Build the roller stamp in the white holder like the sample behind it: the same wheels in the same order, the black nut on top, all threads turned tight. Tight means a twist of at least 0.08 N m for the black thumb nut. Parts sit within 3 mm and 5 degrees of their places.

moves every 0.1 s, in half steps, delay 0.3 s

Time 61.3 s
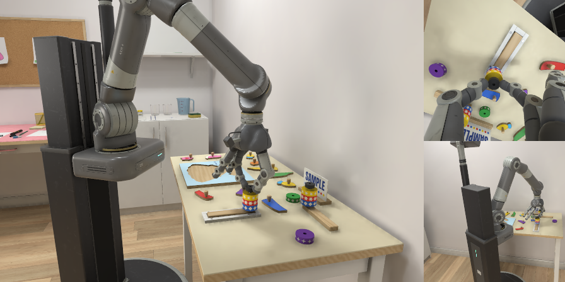C513 R527573438500600500445500584022t500475675i530611668m500521677r470615664e453443460

R500500500500602500500t500508497i500494503r500492505
R500500500500602500500i500494504r500492505
R500500500500602500500i500494504r500492505
R500500500500602500500i500495503r500493504
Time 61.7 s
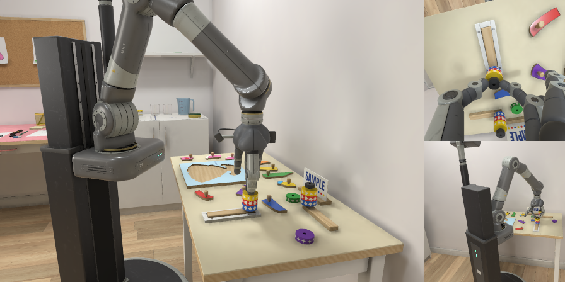C513 R528573438500600500521500598022t500476676i530607670m500521677r470606670e454443463

R500500500500602500500i500499501
R500500500500602500500
R501500498500602500500
R501500498500600500500i500504497r500499500
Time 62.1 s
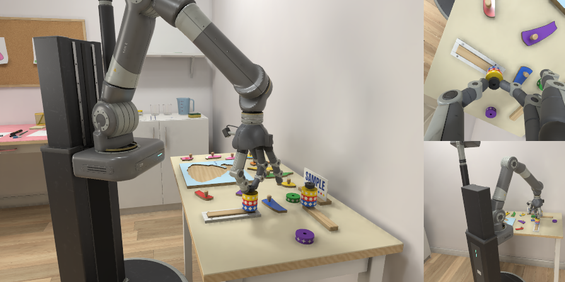C513 R528573438500600500579500562022t500476675i530601674m500521677r470599675e455443466

R500500500500600500500
R500500500500602500500
R500500500500602500500i500499501r500498500
R500500500500602500500i500496502
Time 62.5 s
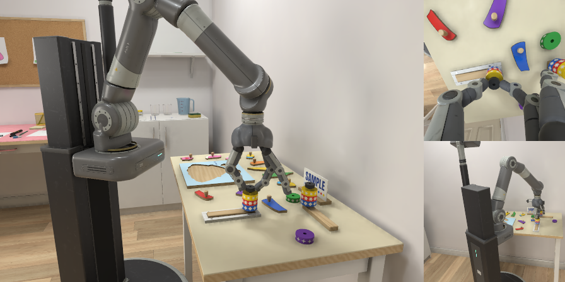C513 R528573438500600500599500488022t500476675i530604673m500521677r470596676e456443469

R500500500500602500500
R498500499500602500500i500500499
R498500499498602499500i500498501
R498500499498602499500i500496502
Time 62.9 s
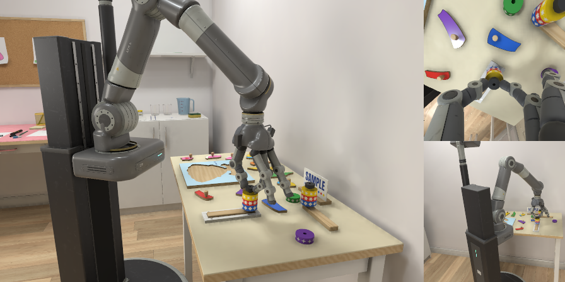C513 R528573438500600500552501415022t500476675i530602673m500521677r470594676e458443473

R500500500500602500500
R500500500500600500500
R500500500500600500500i500497501
R500500500500602500500
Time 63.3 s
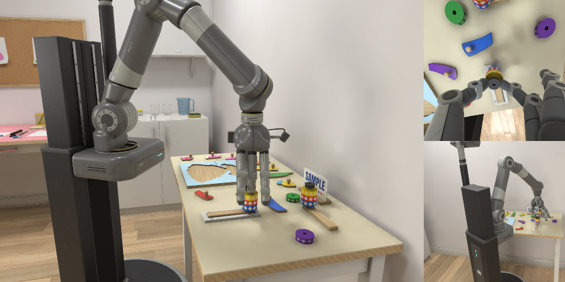C513 R527573438500600500476500403022t500476675i530599675m500521677r470594676e460443476

R500500500500602500500
R500500500500602500500i500498501e511504529
R500500500500602500500
R499500502499602502500
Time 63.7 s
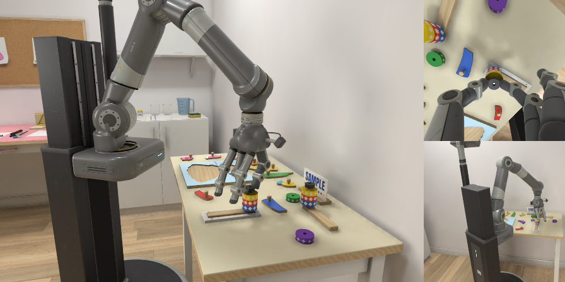C513 R527573438500600500419500441022t500476675i530597676m500521677r470594676e461444479

R500500500499602502500
R500500500498600499500t500505498m500492497
R500500500498600499500t500501500m500498500
R500500500500588500500t500499500m500501500
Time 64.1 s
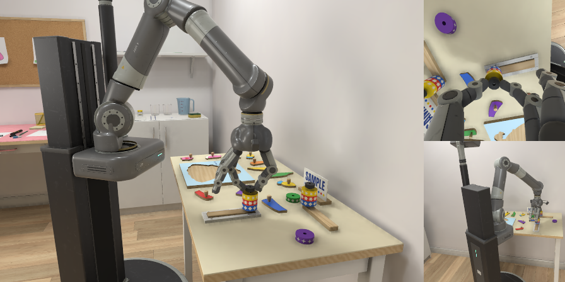C513 R527573438500600500401500516022t500476675i530595676m500521677r470594676e464445485

R502500501500550500500t500498500m500502500
R500500500500514500500t500497500m500503500
hold
Ri500502499m500502500r500502499
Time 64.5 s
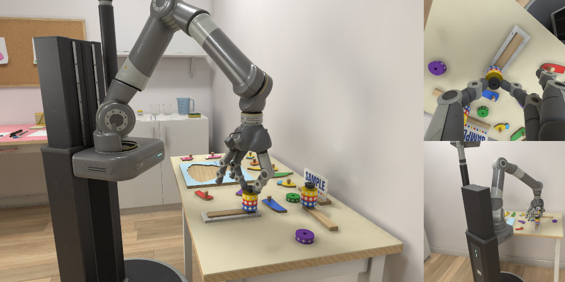C513 R527573438500600500434500575025t500475675i530595676m500523678r470594676e467447492

R500500500500486500500i500515492m500502500r500514493
R500500500500444500500t500499500i500520488r500517491
R500500500500408500500i500520487r500521488
R500498500500396500500i500515489m500501500r500515490
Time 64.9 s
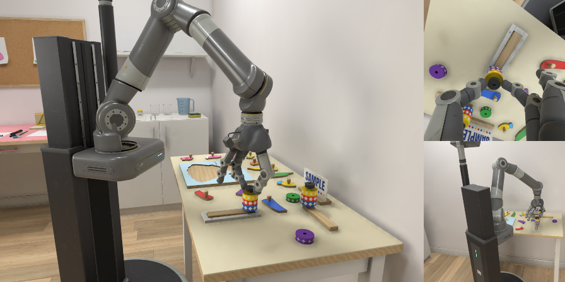C513 R527573438500600500433500574030t500472675i530598675m500525678r470597675e467447492

R500498500500394500500i500511491r500512491
R501500498500392500500i500508494r500508493
R499500497500394500500
R500500500500394500500r500503497
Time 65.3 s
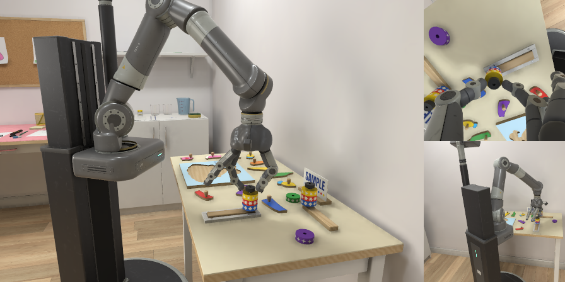C513 R527573438500600500401500517032t500471676i530618662m500526678r470617663e464446487

R499500502500394500500
R500500500500398500500
R501500498500400500500
R500498500502398501500
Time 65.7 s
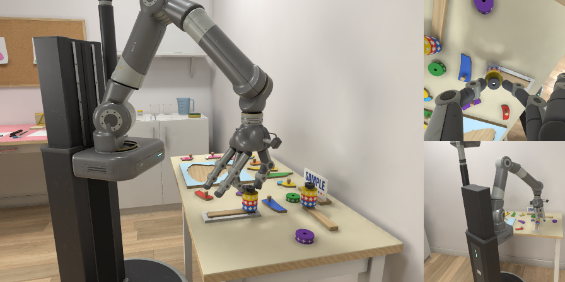C513 R527573438500600500421500438032t500471676i530625657m500527678r470624657e462444481

R500498500502398501500
R500500500500400500500
R500500500500400500500
R500500500500400500500
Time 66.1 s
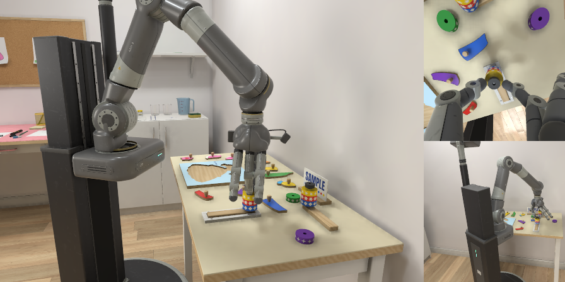C513 R528573438500600500499500400032t500471676i530624657m500527678r470624657e459443476

R500500500500400500500
R500500500500398500500
R500500500500400500500
R500500500500400500500
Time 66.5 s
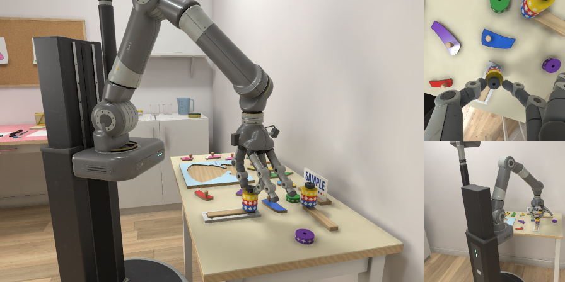C513 R528573438500600500570500428032t500471676i530624657m500527678r470624657e458443472

R500500500502398501500
R500500500502398501500
R500500500500400500500
R498500499500400500500
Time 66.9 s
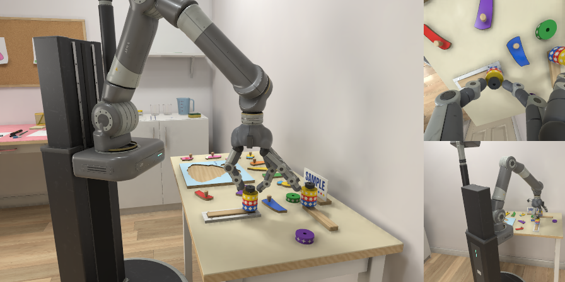C513 R528573438500600500600500500032t500471676i530624657m500527678r470624657e456443469

R500500500500400500500
R500500500500400500500
R499500502500400500500
R500500500500398500500
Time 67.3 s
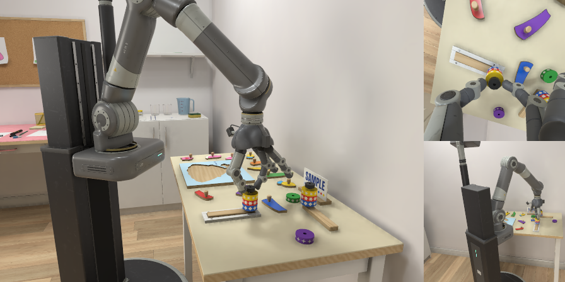C513 R528573438500600500578500563032t500471676i530624657m500527678r470624657e455443466

R500500500500398500500
R498500499500400500500
R498500499500400500500
R500500500500408500500t500504500m500495500
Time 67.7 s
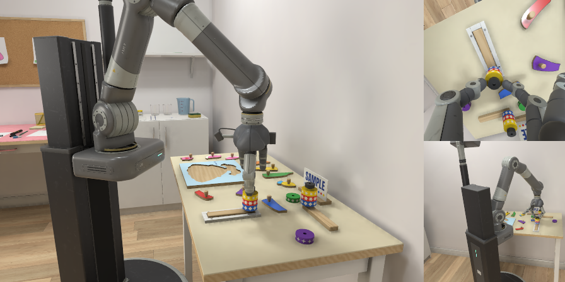C513 R528573438500600500500500600032t500471676i530624657m500527678r470624657e454443462

R500500500500438500500
R500500500500470500500t500504500
R500500500t500504500m500495500
Rt500502499m500495498r500500501
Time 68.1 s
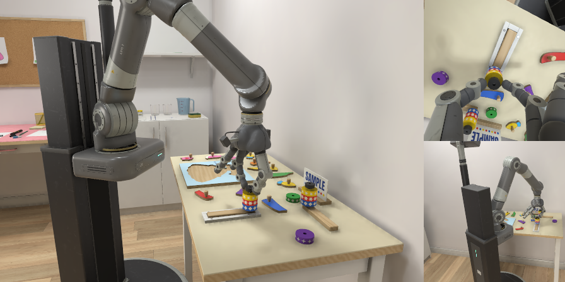C513 R527573438500600500439500579027t500473676i530624657m500524678r470624657e452443460

Rt500507497i500497503m500487495r500497503
R500500500500500500500t500512496i500493506m500480492r500493506
Rt500514495i500491508m500480492r500493506
R500498500500510500500i500492507r500492506
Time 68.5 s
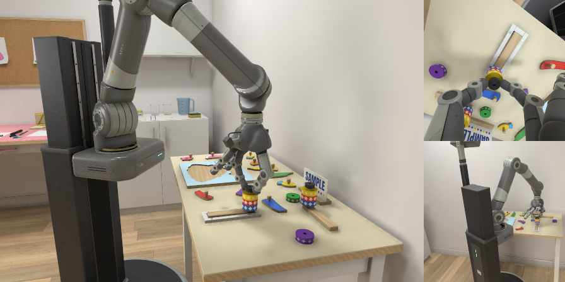C513 R527573438500600500436500577023t500475675i530624658m500521678r470624657e452443459

R500498500500548500500i500492506m500480492r500492506
R500500500500586500500i500492505r500492506
R500500500500600500500i500494504r500492505
R499498502500600500500i500494504r500492505
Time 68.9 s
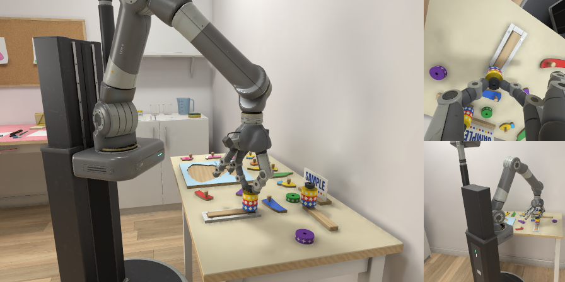C513 R527573438500600500442500582021t500476675i530615665m500521677r470616664e452443459

R500498500500600500500i500492505r500492505
R500500500500602500500i500494503r500492505
R500500500500602500500i500497502r500492504
R499498502500602500500i500498501
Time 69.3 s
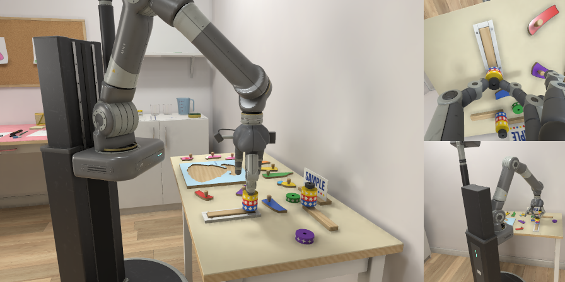C513 R527573439500600500514500599021t500476675i530607670m500520677r470607670e454443462

R500498500500600500500i500497501r500496502
R500500500500600500500i500499500r500496502
R500500500500602500500i500498501
R502500501500602500500i500496502
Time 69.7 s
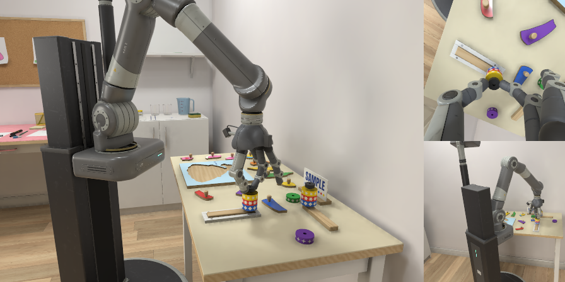C513 R527573439500600500581500559021t500476675i530602673m500520677r470598675e455443466

R500498500500600500500
R500498500500600500500
R500500500500602500500
R501500498500602500500
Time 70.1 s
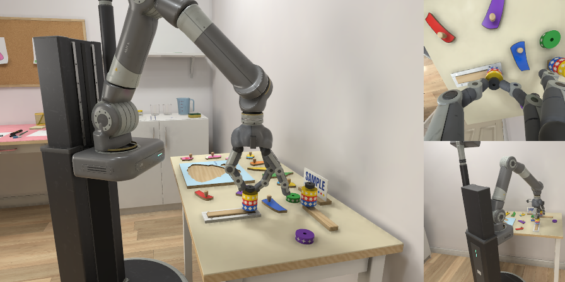C513 R528573439500600500599500485021t500476675i530598675m500521677r470595676e456443469

R501500498500600500500
R500500500500600500500
R500500500500602500500
R500498500500602500500
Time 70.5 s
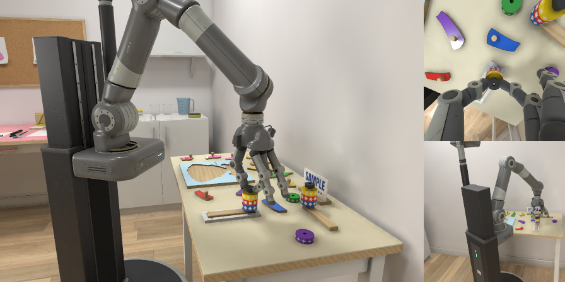C513 R528573438500600500559500419021t500476675i530596676m500520677r470595677e458443472

R500498500500600500500
R500500500500600500500
R498500499500602500500
R498500499500604500500
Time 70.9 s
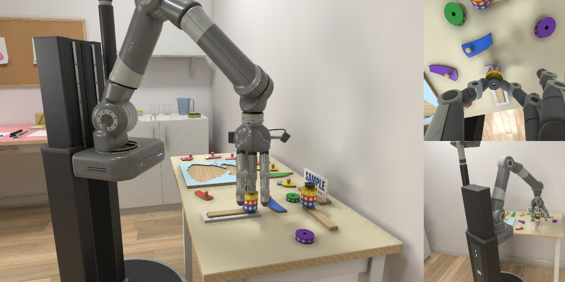C513 R528573438500600500484500401021t500476675i530596676m500520677r470595677e459443475

R498500499500604500500
R500500500499606502500
R500498500499606502500e514506532
R500498500498606499500
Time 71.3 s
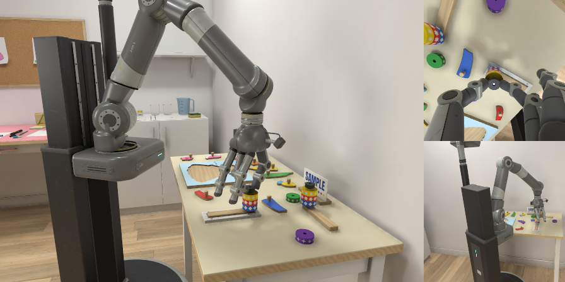C513 R528574438500600501413501451021t500476675i530596676m500520677r470595677e462444480

R499500502498604499500
R498500499500588500500
R500500500500572500500
R500500500500556500500
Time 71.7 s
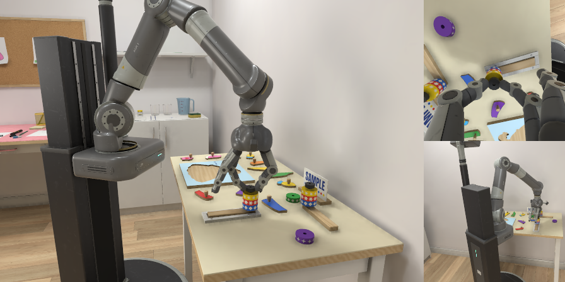C513 R527573438500600500405500531021t500476675i530596676m500520677r470595677e464446487

R499500502500544500500e519514532
R500500500500532500500e522518540
R500500500499524502500e520518535
hold
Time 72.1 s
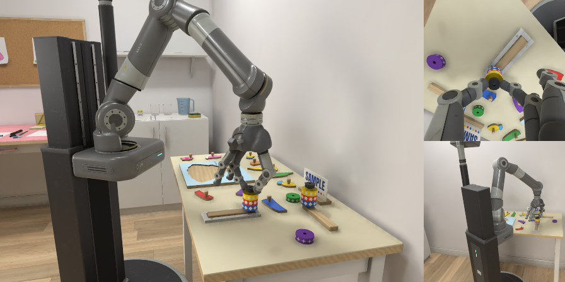C513 R527574438500600500426500567022t500476675i530596676m500521677r470595677e466447491

R500498500500504500500
hold
hold
Rt500510497i500499500m500485495
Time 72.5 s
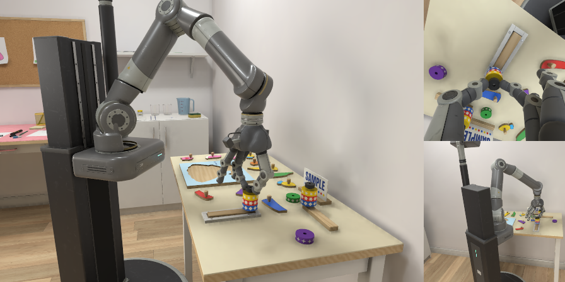C513 R527574438500600500437500577022t500476675i530596676m500521677r470595677e470450497

Rt500504499m500495499
Rt500499500i500501500m500501500
R500500500t500498500i500501500m500502500
Rt500498500
Rt500498500
R500498500t500496500m500502500
R500490500t500487500i500513492m500513500r500515492e500502509
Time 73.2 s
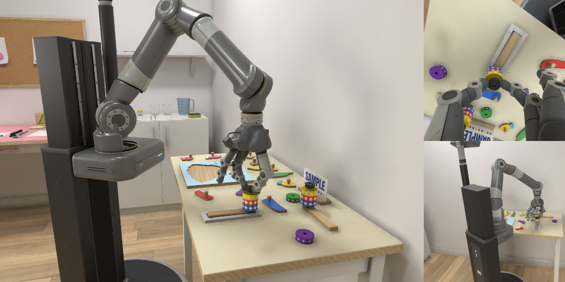C513 R527573438500600500437500578025t500474675i530597676m500523678r470595677e469450497

R500478500t500485500i500520487m500516500r500520488e497500516
R500460500i500520487m500514500r500521487e492500523
R498442499t500493500i500517488r500516489e488500532
R498426499r500512491e489504541
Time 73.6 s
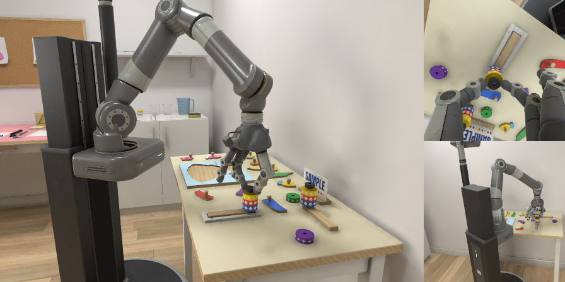C513 R527572438500600500437500578033t500470676i530598675m500526678r470597676e469450498

R500414500i500506495r500507494e491508544
R502420501i500503497m500501500e498512540
R502432501r500502498e498506525
R500454500r500504496e494498508
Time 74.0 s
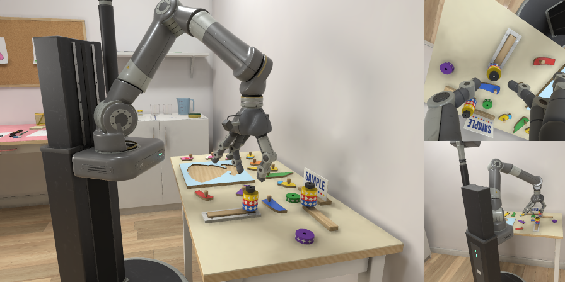C513 R527558438500600500437501578058t500458676i530622659m500540678r470622659e466450507

R498472499i500501499
R500488500
Rr500503497
R500500500
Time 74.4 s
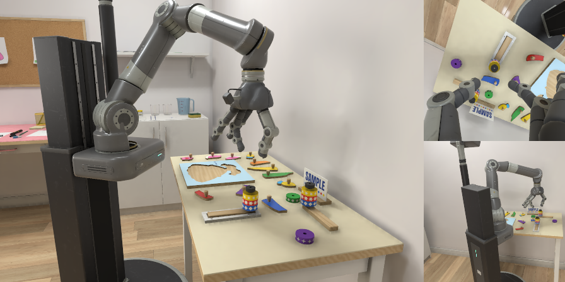C513 R527544438500600500437500578059t500458676i530624657m500540678r470621660e464450511

hold
Rr500503497
hold
hold
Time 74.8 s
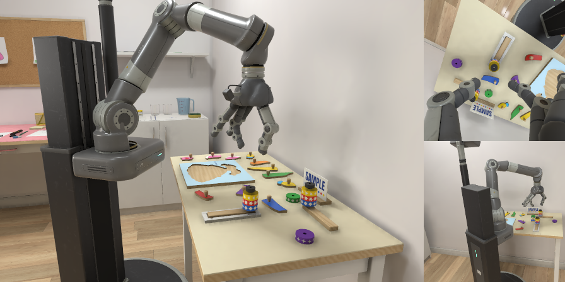C513 R527543438500600500437500578059t500458676i530624657m500540678r470621661e464450511

Rr500503497
hold
Rr500503497
Rr500503497
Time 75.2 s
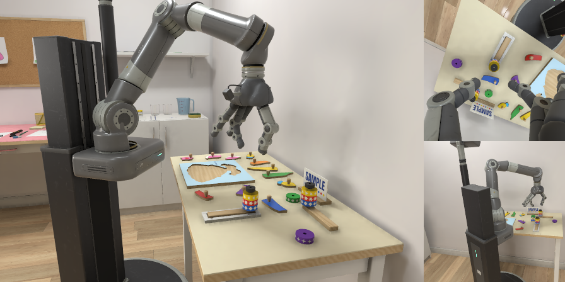C513 R527543438500600500437500578059t500458676i530624657m500540678r470620661e464450511

Rr500506494
hold
hold
hold
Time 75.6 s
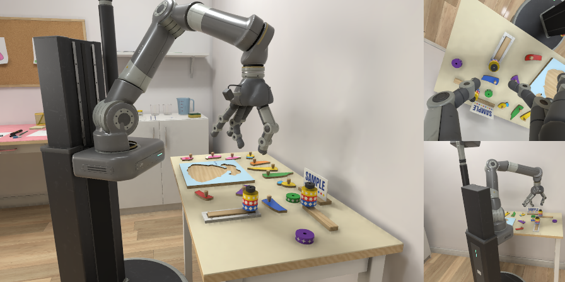C513 R527543438500600500437500578059t500458676i530624657m500540678r470619662e464450511

done
